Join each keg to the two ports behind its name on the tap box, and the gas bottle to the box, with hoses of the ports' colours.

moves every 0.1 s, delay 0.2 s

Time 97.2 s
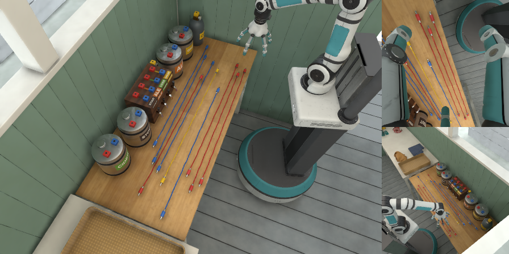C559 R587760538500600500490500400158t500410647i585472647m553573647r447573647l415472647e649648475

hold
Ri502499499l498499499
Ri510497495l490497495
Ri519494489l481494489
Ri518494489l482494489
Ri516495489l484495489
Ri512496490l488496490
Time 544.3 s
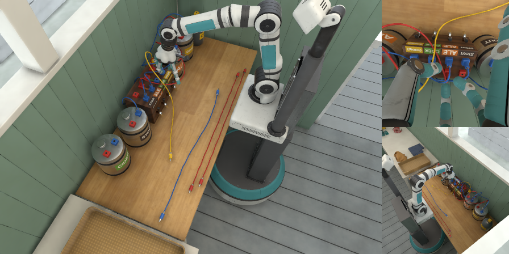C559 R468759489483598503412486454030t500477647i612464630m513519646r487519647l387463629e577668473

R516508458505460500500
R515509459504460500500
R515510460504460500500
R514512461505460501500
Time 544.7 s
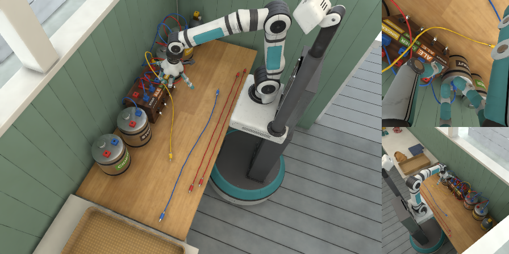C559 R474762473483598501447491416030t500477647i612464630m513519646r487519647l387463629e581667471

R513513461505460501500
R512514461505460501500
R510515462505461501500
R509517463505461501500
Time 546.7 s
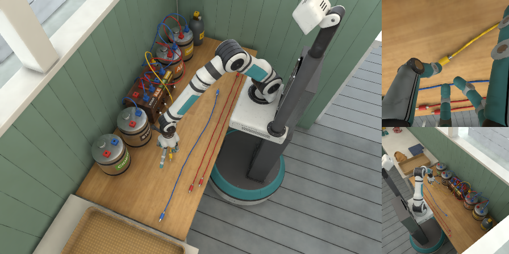C559 R470824413496600498600504500030t500477647i612464630m513519646r487519647l387463629e539690445

R501514500497501499500
R502530499494502497500
R502538499493502497500
R502536500495502499500
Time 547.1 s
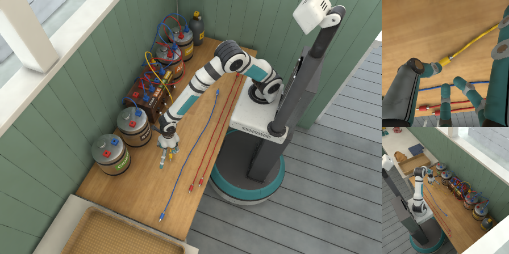C559 R470830413498600494600502498030t500477647i612464630m513519646r487519647l387463629e535693445

R503532500497501500500
R502526500
R501514501
R501504501
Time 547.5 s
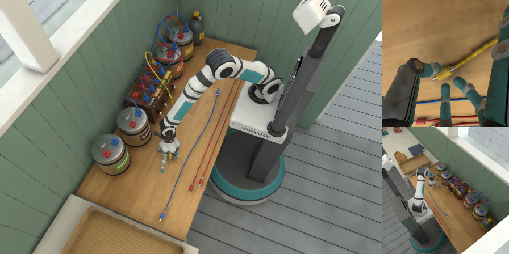C559 R470844412500599489600500497030t500477647i612464630m513519646r487519647l387463629e528701443

hold
R501500500500500500500
Rm502501502
hold
Rt500502500m501500501r501498499
Rt500505500m499497501r503495500
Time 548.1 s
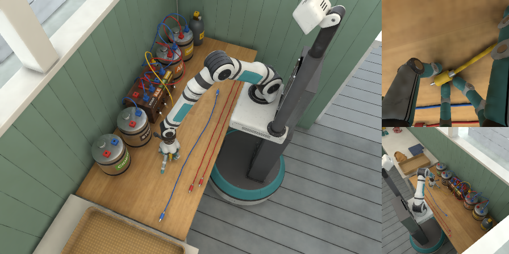C559 R471845412500599490600500497029t500477647i612464630m512518646r487519647l387463629e528701443

Rm498497501
Rt500505500r503496500
Rt500505500m498497501r503495500
Rt500505500m498496500r504495499
Rt500501499m501500500r501498499
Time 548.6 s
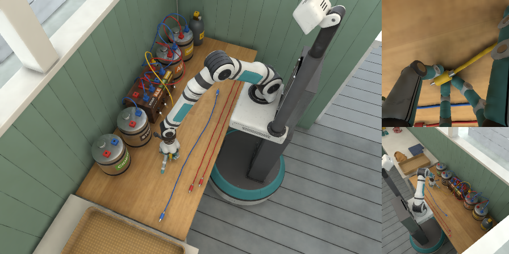C559 R471845412500599490600500497020t500482647i612464630m510515646r490515647l387463629e528701443

Rt500515491i499500500m493490493r508488491l502501502
Rt500528479i497501503m486480483r515478481l505502504
Rt500535470i494502505m481474476r520472473l507502506
Rt500534471i494502505m483475478r518473475l506502505
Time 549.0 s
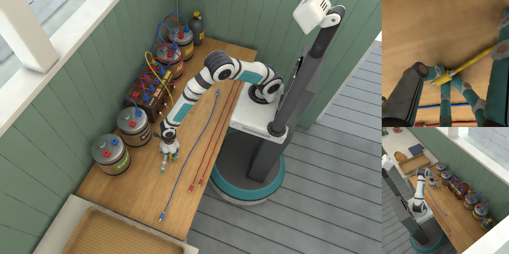C559 R470845412500599490600500497015t500484646i610464632m509513645r491513647l388464630e528702443

Rt500533472i494502505m485475479l506502505
Rt500532473i494502505l506502505
Rr516472476l506502504
Rl506502504
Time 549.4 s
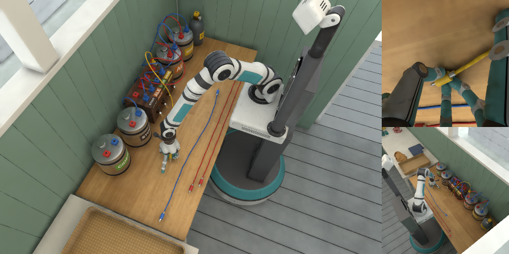C559 R470845412500599489600500497013t500486645i604466637m507513644r493513646l395466636e528702443

Ri497501502l493498493
hold
Ri499501501l489496490
Rl493498494
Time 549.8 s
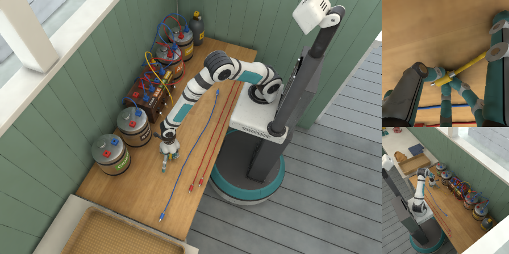C559 R470845412499599490600500497013t500486645i602467638m507513644r493513646l400468639e528702443

Ri499500501
hold
hold
hold
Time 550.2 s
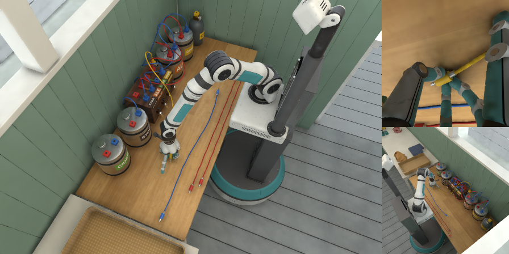C559 R470845412499599490600500497013t500486645i602467638m507513644r493513646l389464630e528702443

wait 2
R501490500
R501478500500500500500
R501460500504501502500
R502445499507502504500
R502433496505507505500
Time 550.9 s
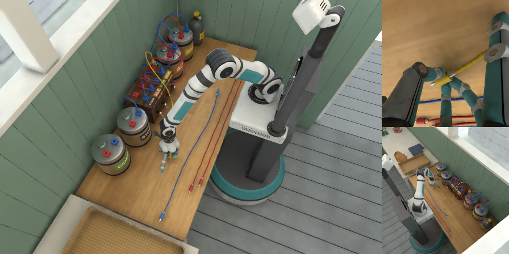C559 R470837412498600492600501496013t500486645i601467639m507513644r493513646l389464630e532696444

R501428493500514505500
R499434492496524505500
R496443494493533505500
R493454496491537505500
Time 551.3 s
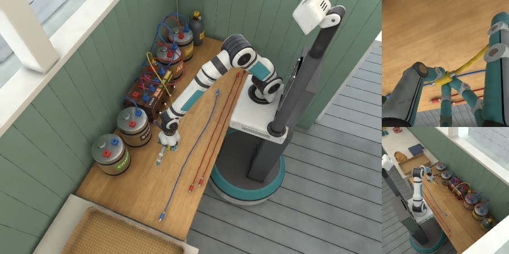C559 R470811410491599495598508482013t500486645i601467639m507513644r493513646l389464630e544685447

R492462498490538504500
R492468499489538503500
R492472500488537503500
R492475502487537503500
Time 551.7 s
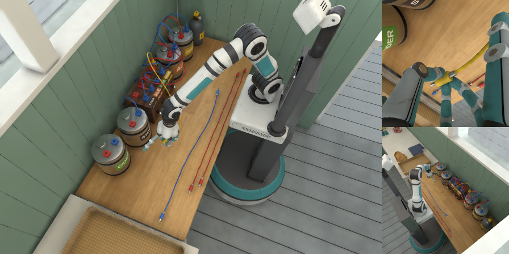C559 R467793408480597490574508433013t500486645i601467639m507513644r493513646l389464630e555677452

R492476502486537502500
R492478502485536502500
R493480502485536501500
R493480503484536501500
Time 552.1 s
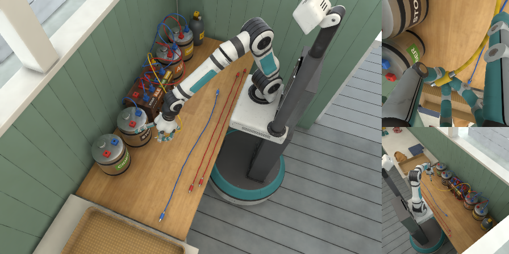C559 R462783408469594485528494404013t500486645i601467639m507513644r493513646l389464630e561674456

R493481503482535500500
R493482503481535500500
R493484503481535499500
R493484503480534499500
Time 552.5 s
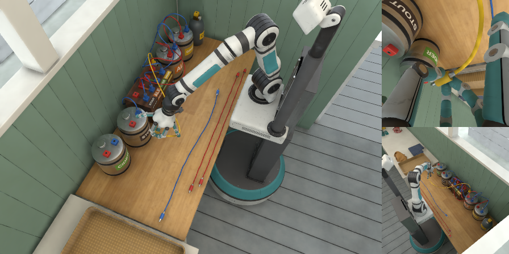C559 R459775409460589481477470407013t500486645i601467639m507513644r493513646l389464630e566672459

R494484504479533499500
R493483504478533499500
R493483504477532500500
R491481504476530501500
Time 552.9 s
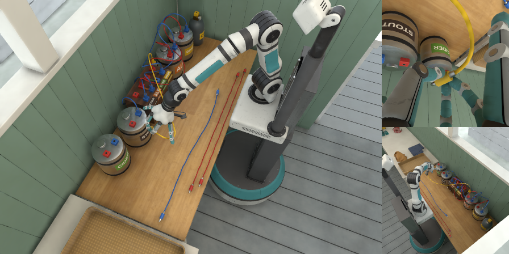C559 R455768410450584478438447442013t500486645i601467639m507513644r493513646l389464630e570670461

R488476505475528504500
R480466508476520514500
R475458510479513524500
R477465511483509524500
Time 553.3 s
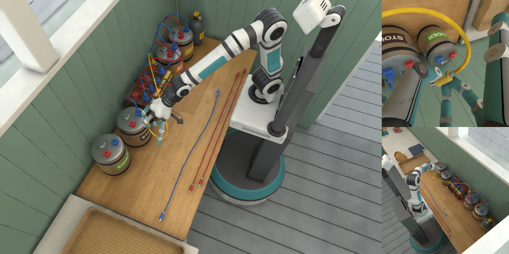C559 R449759412436572474426433494013t500486645i601467639m507513644r493513646l389464630e574669463

R483478510487509519500
R489490508489510511500
R495497506488513505500
R498499504484516502500
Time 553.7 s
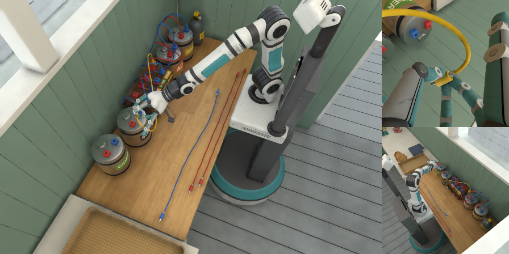C559 R440746416414543471451415520013t500486645i601467639m507513644r493513646l389464630e577668465

R498500504480518501500
R498501505475521501500
R497503506471522502500
R498505506468522503500
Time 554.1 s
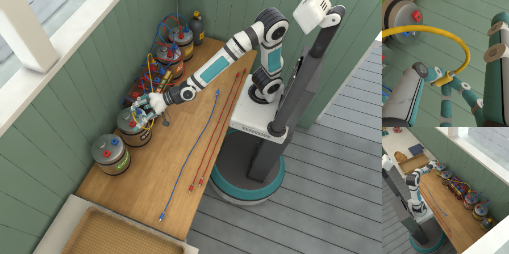C559 R438745418407534483462423552013t500486645i601467639m507513644r493513646l389464630e575669463

R498506508466520504500
R498509510466519506500
R498514513466518508500
R498524518467517510500
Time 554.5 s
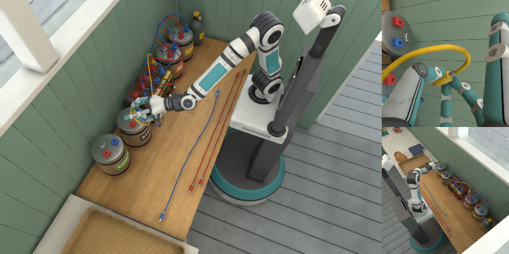C559 R436748421403525499488457589013t500486645i601467639m507513644r493513646l389464630e570670459

R497535522470515511500
R489547519480510509500
R481554513491505505500
R479551507
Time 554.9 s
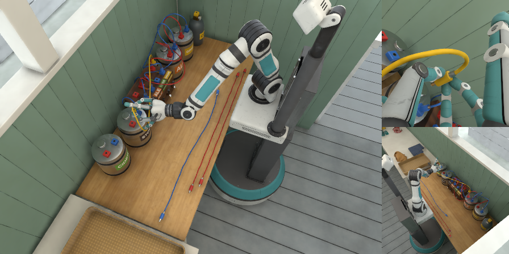C559 R433762430402513514514502599013t500486645i601467639m507513644r493513646l389465630e555677452

R482542505
R487530503
R491520502
R495510501
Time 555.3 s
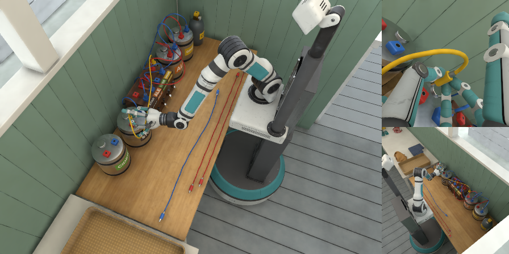C559 R426780432402512515515504599013t500486645i601467639m507513644r493513646l389465630e541687447

R499503500
hold
hold
R503502507499498501500
